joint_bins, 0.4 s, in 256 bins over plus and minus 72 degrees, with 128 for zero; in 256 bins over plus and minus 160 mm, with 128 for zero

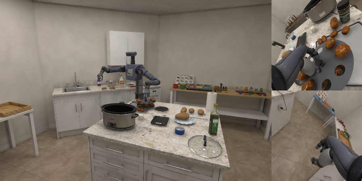R joints 64 69 -54 117 69 -72 30, 521 -290 288, 0 -1 -100, 97 26 0, 22, tips 15 21 124, 15 73 126, 7 43 74, -10 40 66, -21 39 59. L joints -24 56 32 101 41 -67 33, 408 617 128, 0 -1 -100, -78 -62 0, 31, tips 15 -24 124, 24 -70 125, 6 -70 125, -10 -42 60, -22 -39 54. Torso joints 866. Base. Camera 1972 1981 715, -69 -69 -22, -71 71 0

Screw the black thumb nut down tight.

128 128 128 128 128 128 128 58 128 128 128 128 128 128 128 128 128 128 128 128 128 128 128 162 123 100 125 92 80 194 76 128 126 128 127 129 128 128 130 128 128 128 130 129 129 131 128 128 128 128
